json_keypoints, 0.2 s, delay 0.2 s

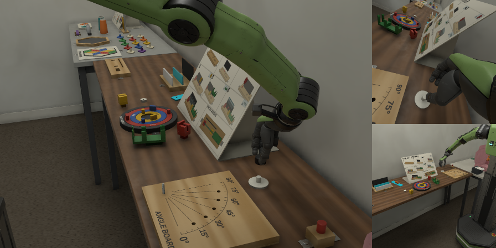R 103 -671 83, 5 16 -99, 99 -17 3, 26, tips 15 26 124, 23 67 126, 6 67 125, -10 40 67. Base. Camera -666 -341 548, 89 -17 -42, -20 -98 -2
{"arm": {"points": [96.3, -689.3, 201.6, 80.1, -666.8, 82.6, 125.3, -674.6, 83.9], "thumb": [15.2, 26.4, 124.1], "index": [23.4, 67.2, 125.6], "middle": [6.0, 67.3, 125.3], "ring": [-9.5, 40.4, 66.5]}, "base": [0.0, 0.0, 0.000]}

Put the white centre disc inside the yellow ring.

{"arm": {"points": [96.4, -679.9, 173.2, 79.5, -665.7, 53.0, 124.5, -675.1, 54.4], "thumb": [15.4, 26.3, 124.0], "index": [23.4, 67.3, 125.6], "middle": [6.0, 67.4, 125.3], "ring": [-9.5, 40.5, 66.6]}}
